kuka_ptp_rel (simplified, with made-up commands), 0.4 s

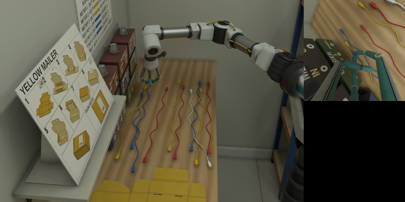R joints 117 79 -107 78 -115 96 96, 506 -692 106, -5 -46 -89, 14 87 -46, 37, tips 0 53 154, 9 5 199, -9 5 199. Torso joints 258. Base. Camera 891 945 1038, -20 -82 -53, -97 25 -3

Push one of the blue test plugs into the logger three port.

PTP_REL {A1 -0.43, A2 1.39, A3 -0.18, A4 -1.14, A5 -6.47, A6 3.13, A7 1.85}
GRIP(37.1)
